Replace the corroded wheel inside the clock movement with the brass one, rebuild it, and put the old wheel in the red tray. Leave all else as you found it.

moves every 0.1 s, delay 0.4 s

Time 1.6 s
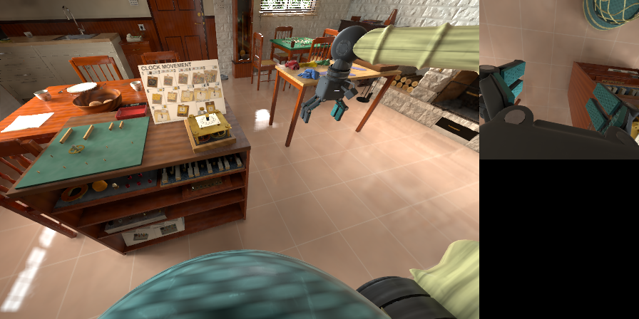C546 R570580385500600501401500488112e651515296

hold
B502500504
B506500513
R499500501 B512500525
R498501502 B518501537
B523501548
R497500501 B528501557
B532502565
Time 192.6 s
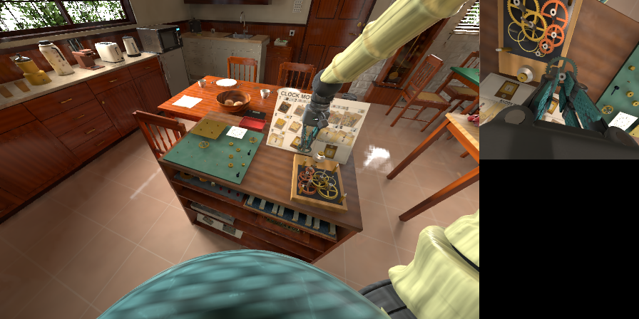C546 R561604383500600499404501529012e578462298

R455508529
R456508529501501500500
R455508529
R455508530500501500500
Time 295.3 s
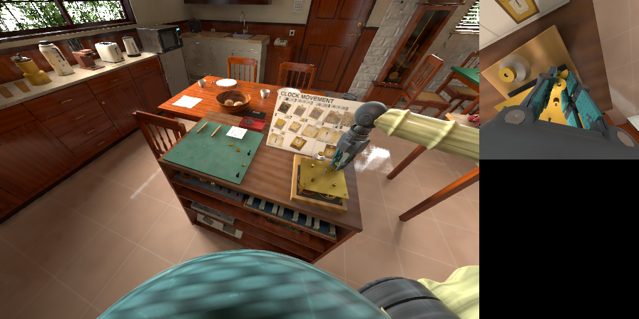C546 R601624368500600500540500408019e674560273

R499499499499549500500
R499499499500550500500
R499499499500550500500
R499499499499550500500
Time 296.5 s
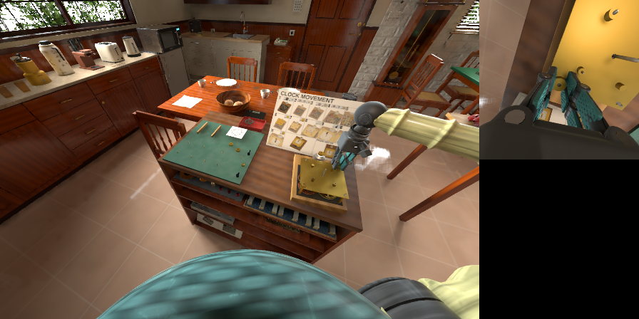C546 R601624368500600500404500528019e674558273

R498498499499550499500
R498498499500549499500
R498498499500549500500
R498498499500540500500e501506500
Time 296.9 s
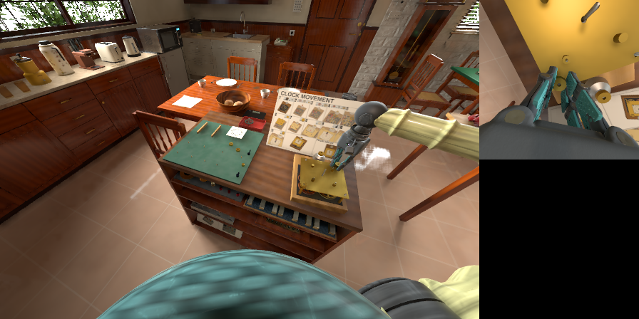C546 R601624368500600500450500586019e674558272

R499498500500528500500e501511501
R499498500500515500500
hold
hold
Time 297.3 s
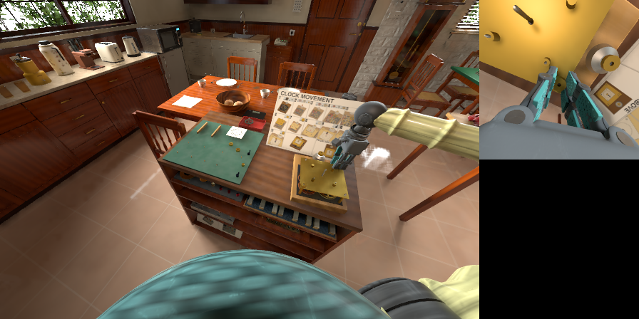C546 R601624368500600500522500598019e674558272

hold
hold
R499498500500501500510
hold
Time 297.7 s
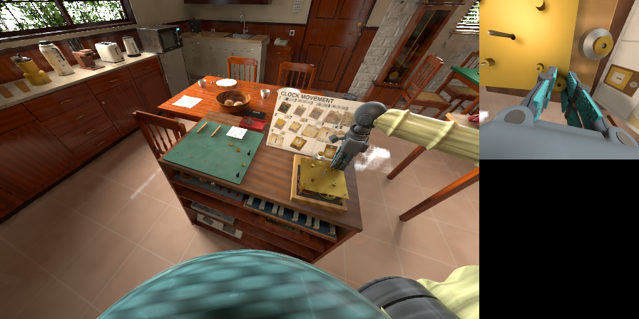C546 R601624368500600500546500589019e674561273

hold
R499500499
hold
hold
R499496500500499500500
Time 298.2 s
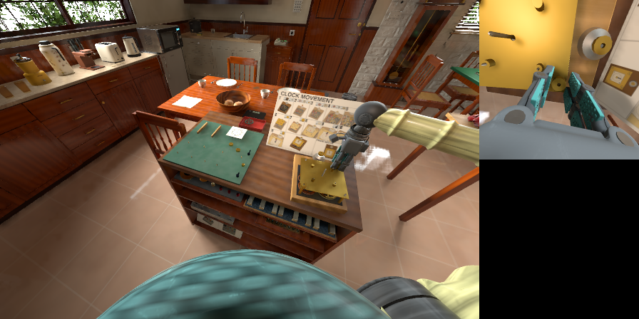C546 R601624368500600500547500588029e674561273

R499486500500498500500
R496477501500494500500
R489475505500486500500
R478479510500479500506
R465490516500473500500
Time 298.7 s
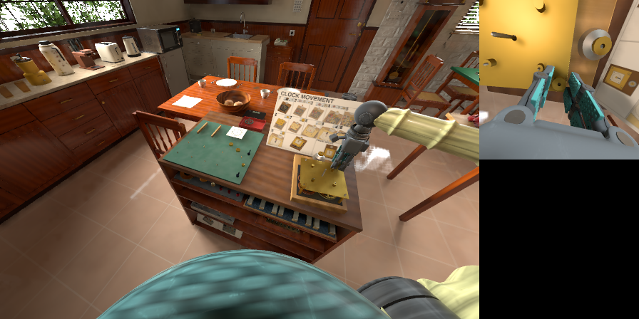C546 R601623368500600500546500589029e674560273

R456499520500469500500
R452503522500468500500e471460545
R452503522500467501500
R452503523500467501500
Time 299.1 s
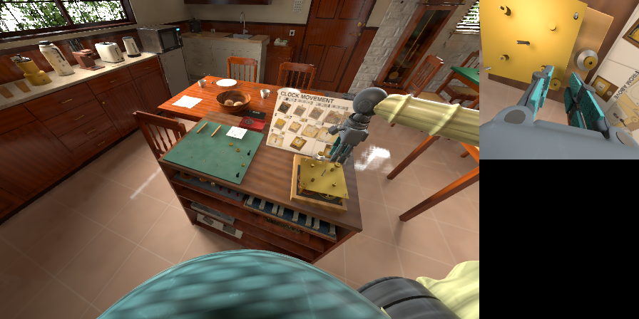C546 R594614371500600500523500597036e672552277

R451502523501467501500e466479544
R451503523501467501500e467486542
R452504522500467501500e466489540
R452505523500467501500e464492540
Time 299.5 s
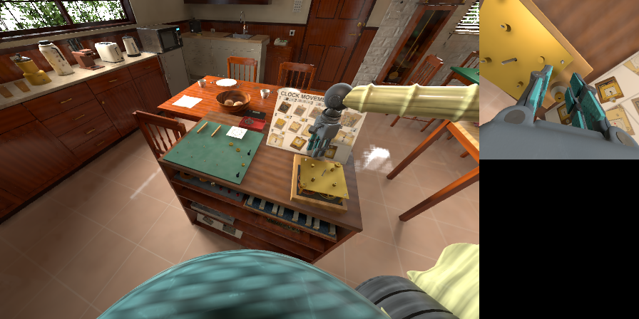C546 R574615381501600500474501597035e659533296

R452506523500467501500e465497538
R452506523501466502500e464499537
R452507522501466501500e464502535
R452507522501467501500e463505534
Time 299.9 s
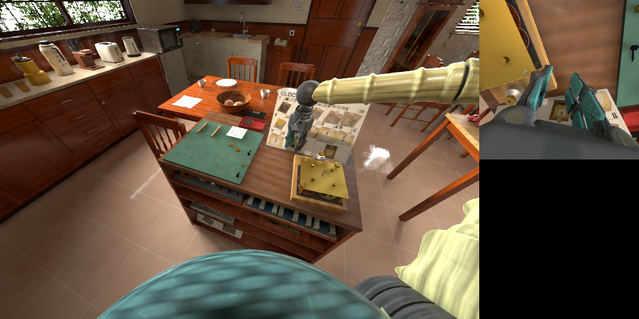C546 R553616390501600499431501573035e643524315

R451508523500467501500e462508533
R452507523500467501500e462509531
R452507523501467501500e461511530
R452507523501467501500e461512528
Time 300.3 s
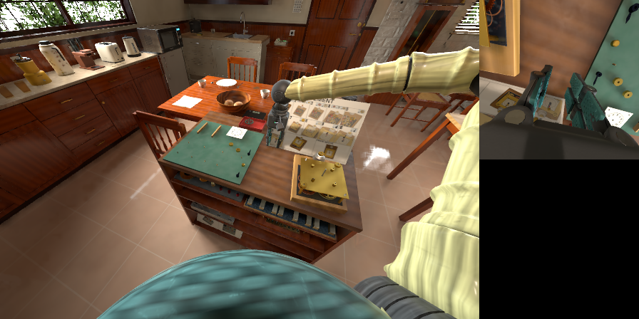C546 R532619400501600500405501530036e626523332

R453507523501467501500e460514526
R453507523501467501500e460515524
R455507522501468501500e460515522
R461506519501472501500e465514518
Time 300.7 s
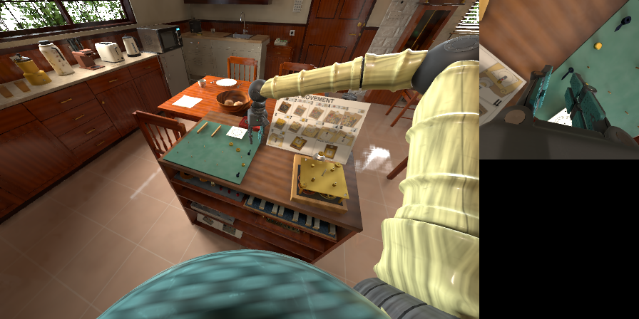C546 R510622410501600499402500480035e608527346

R467508516501476500500e470515515
R475511512501481500500
R484516508501485501500
R493520505501488501500
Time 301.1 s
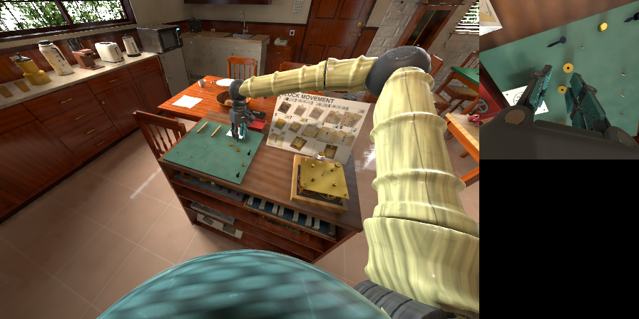C546 R491625419500600499422500437035e590533357

R498519502501491500500
R499511500
hold
hold
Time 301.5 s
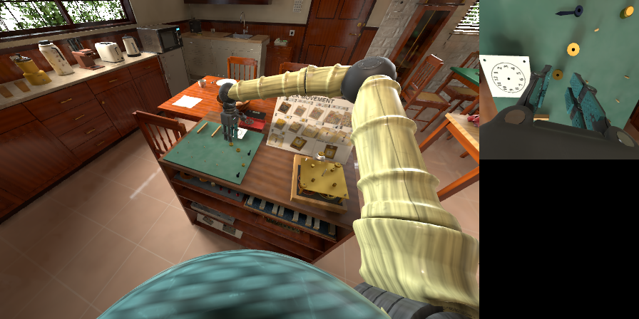C546 R481631424500600500443500418036e579539362

hold
hold
hold
R500500500
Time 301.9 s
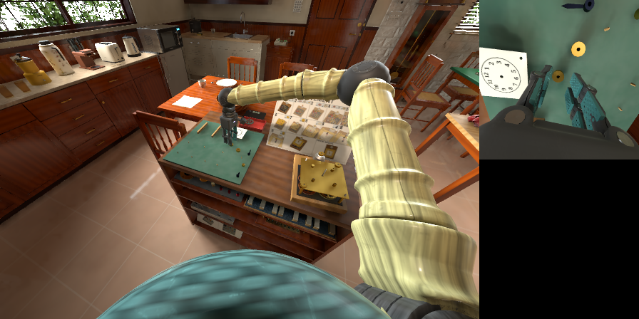C546 R480635424500600500447500415036e578542363

R501500500
hold
hold
hold
R500510500500500500494e501509502
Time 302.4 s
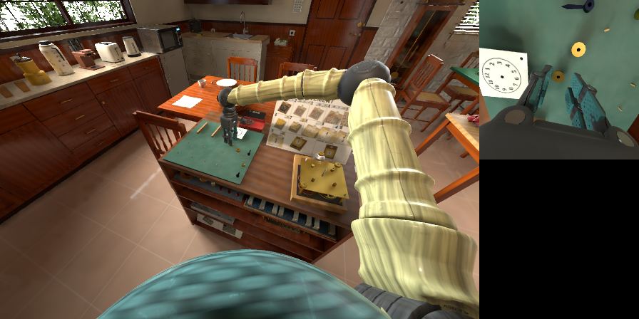C546 R481635424500600500447500415035e578542363

R501519500
R501519501
R499511500
R499505499
hold
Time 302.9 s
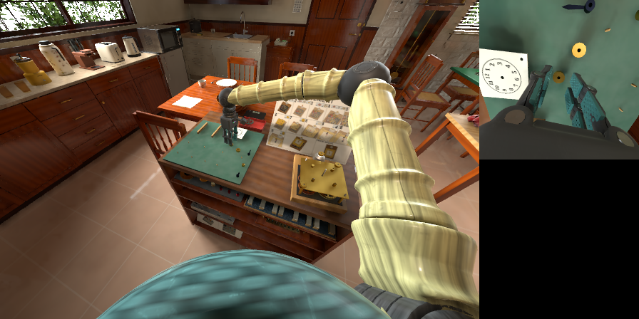C546 R481637424500600500447501415034e578543364

hold
R500500500500500500482
hold
hold
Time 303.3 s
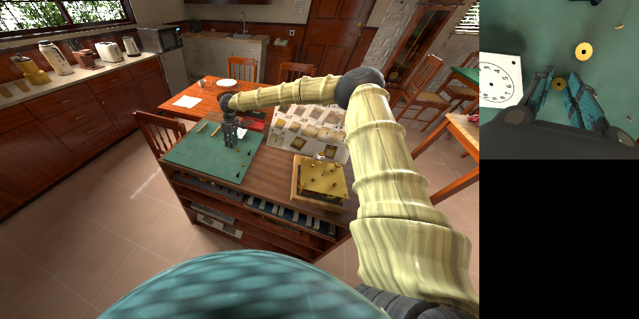C546 R481643424500600500447500415030e578546364

hold
hold
hold
hold
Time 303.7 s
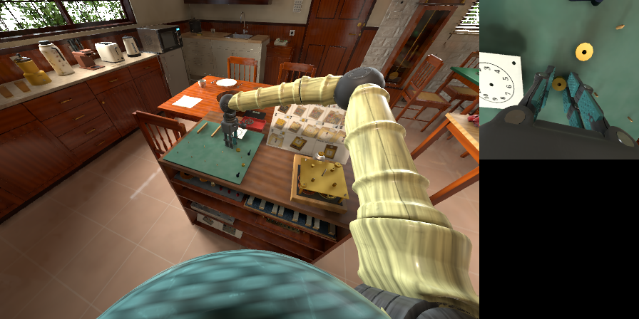C546 R481643424500600500447500415021e578546364

hold
R500488500500499500500
R501477499500497500500e506491496
R507471493500491500500e515489493
R515473486500485500500
R526478478499481500500
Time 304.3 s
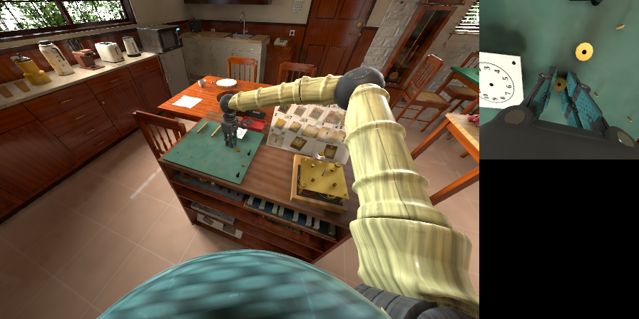C546 R481642424500600500447500415019e578546364

R535486470499479500500e543492483
R540489466499478500500e549496480
R541490465499477500500e548497478
R540490465499477500500e546498476
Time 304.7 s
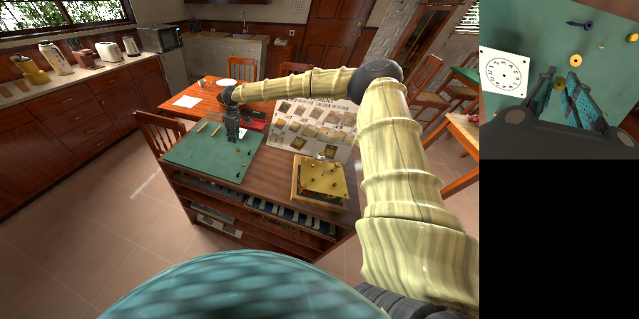C546 R486631420500600501462501407019e583540361

R540490465499478500500e545499474
R540490465499477500500e545501472
R540490466499477500500e544502470
R540490466499477499500e543503468
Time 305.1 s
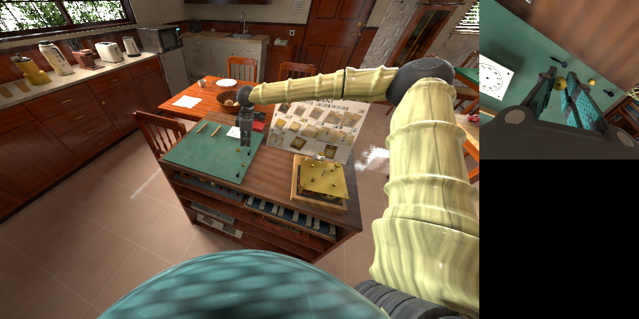C546 R503626406500600501495501400019e604538353

R540489465499477499500e542505466
R540490465499477499500e542508464
R541490465499477500500e541510461
R541490465499477500500e540512459
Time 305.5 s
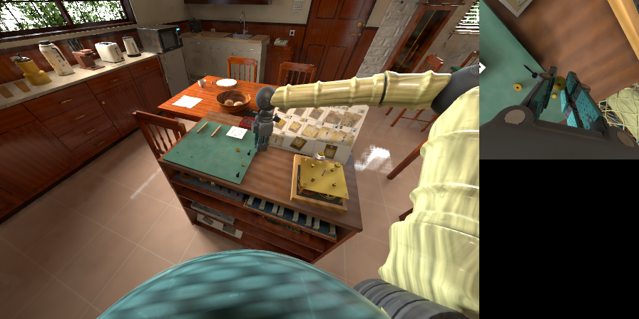C546 R520621391499600501529501404019e624538340

R541489465499477499500e539514457
R540490465499477499500
R540490466499477499500
R540490466499477500500
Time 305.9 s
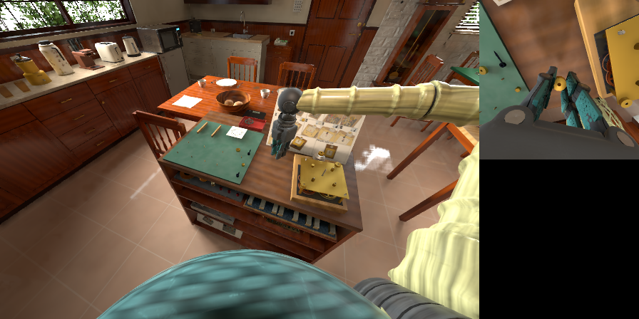C546 R538617376499600501560501420019e643541324

R540490466499477500500
R540490466499478499500
R540490465499477499500
R539490465499477499500
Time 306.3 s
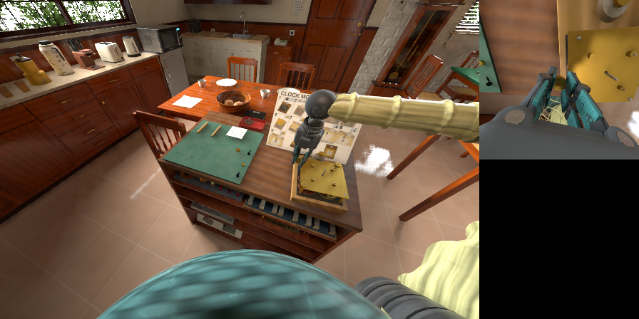C546 R556612361500600501584501445019e659548304

R539490467500478499500
R535491471499480499500
R530494474499482499500
R523500480499486499500
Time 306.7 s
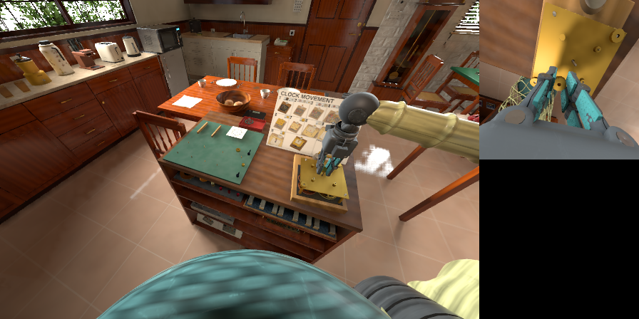C546 R574608346499600501597501477019e672560281

R517507485499489499500
R510515492499492499500
R504519497500494500500
R500513499500496500500
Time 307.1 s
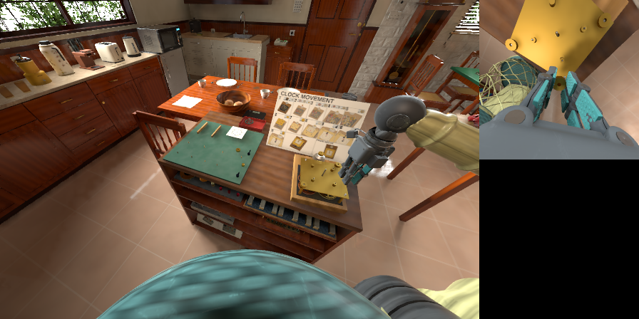C546 R589605334499600501600500505019e678576260

hold
hold
hold
hold
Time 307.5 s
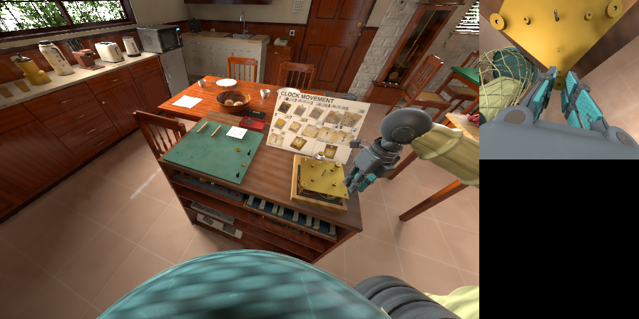C546 R593612331500600500599500516019e678584252

R500510500
R500519500
R500520500
R499516500
R499509499
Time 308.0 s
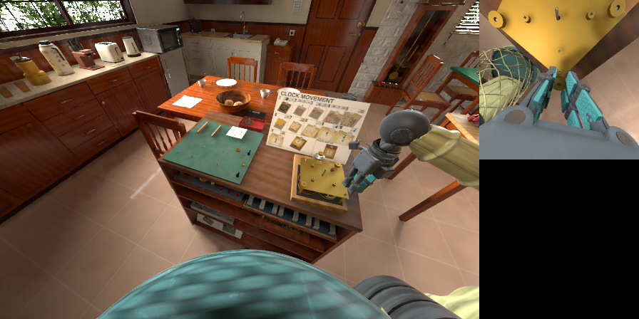C546 R593612331500600500599500517019e678584252

hold
hold
hold
hold
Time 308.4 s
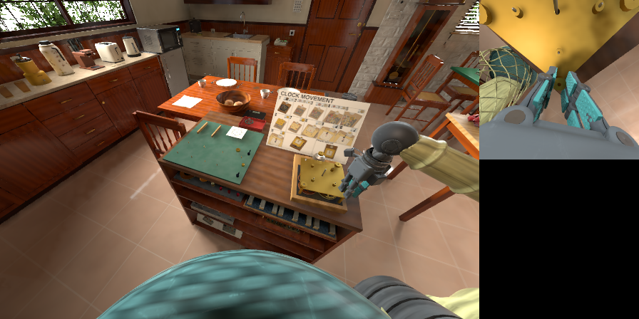C546 R593621331500600500599500517019e678586250

R499501501
hold
R499502500
R500503500
R500504500
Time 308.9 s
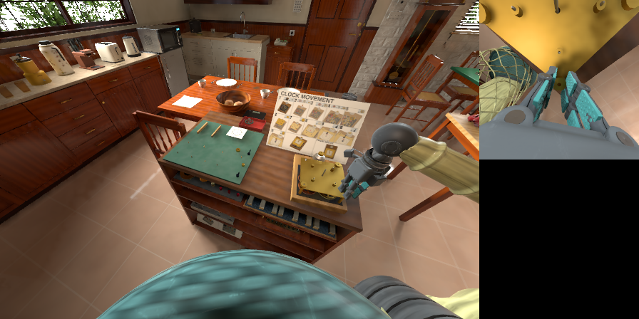C546 R593621331500600500599500517019e678586250

R499504500
R499504500
R499503500
R499502500
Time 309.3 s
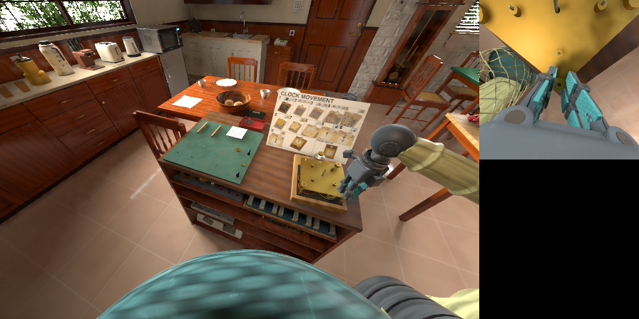C546 R593622331500600500599500517019e678586250

R499499500
hold
hold
hold
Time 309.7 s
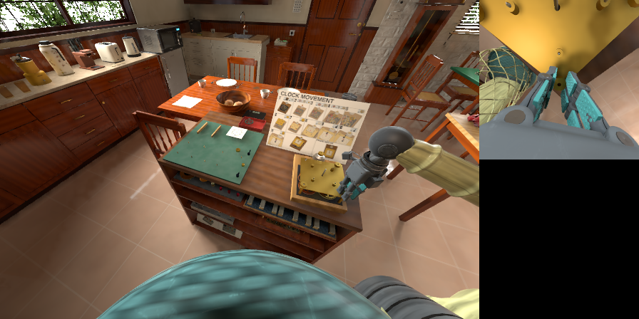C546 R593624331500600500599500517020e678586249

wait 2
R499500501500522500500
R499500501500543500500
R499500501500551500500
R499500500500552500500
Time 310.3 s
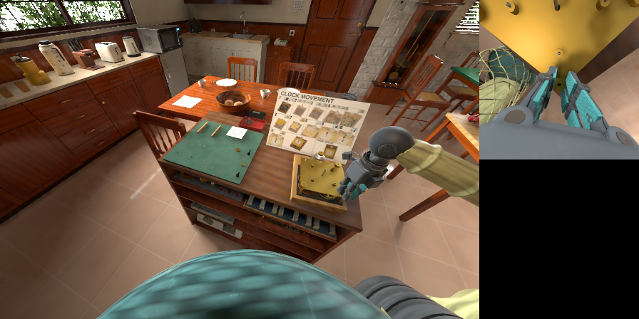C546 R593624331500600500599500517019e678586249

R499500500500552499500
R499500500500552499500
R499500500500551500500
R499500500500551500500
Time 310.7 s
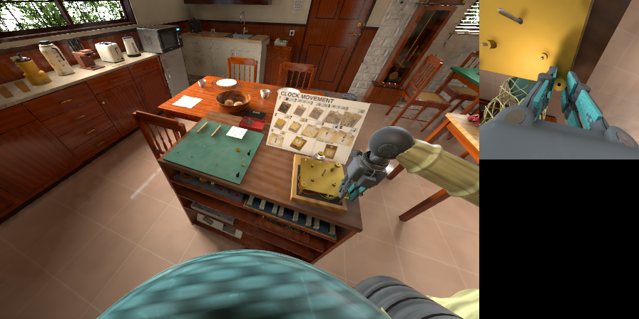C546 R593624331500600500591500457019e678586249

R499500500500552499500
R499500500500552499500
R499500500500551500500
R499500500500551500500
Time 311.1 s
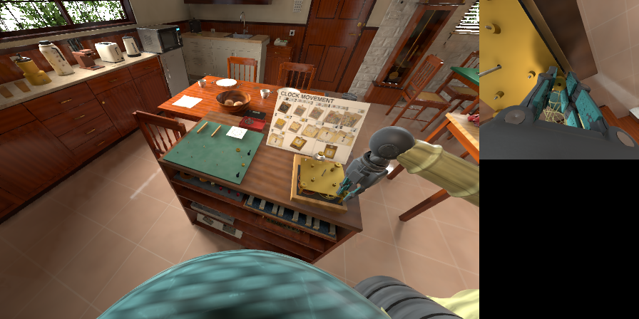C546 R593624331500600500535500406019e678586249

R499500500499551500500
R499500500499552500500
R499500500499552499500
R499500500499551500500
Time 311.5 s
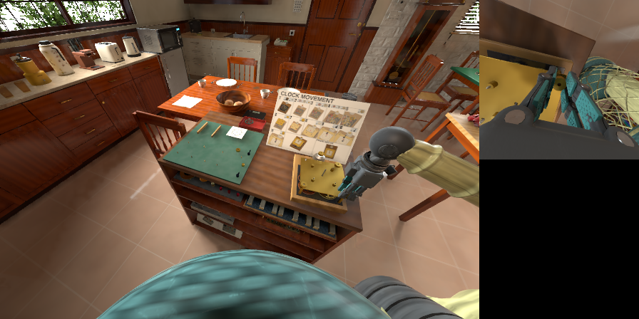C546 R593624331500600501458500409019e678586249

R499500500500552500500
R499500500500552500500
R499500500500552500500
R499500500500551500500
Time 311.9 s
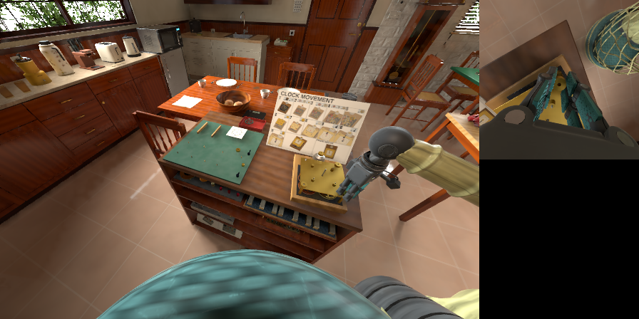C546 R593624331500600500406500465019e678586249

R499500500500551500500
R499500500499551500500
R499500500499552500500
R499500500500552499500
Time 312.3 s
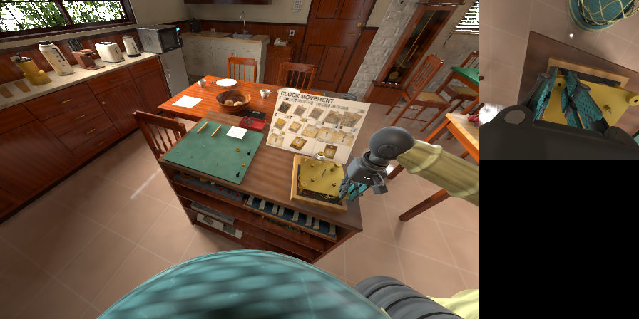C546 R593624331500600500409500541019e678586249

R499500500500551499510
R499500500499536500508
R499500500499515500500
hold
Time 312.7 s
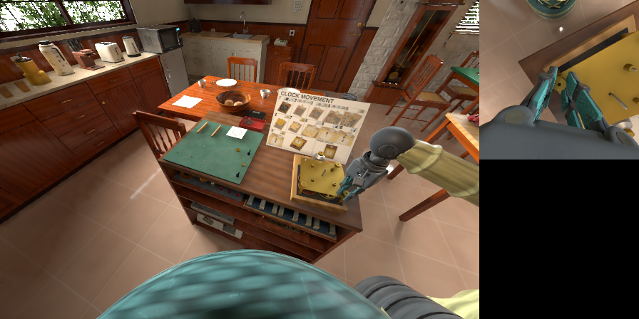C546 R593624331500600500464499593019e678586249

R499500500
R499500500500484500500
R499500500500463500500
R500500500501452500500
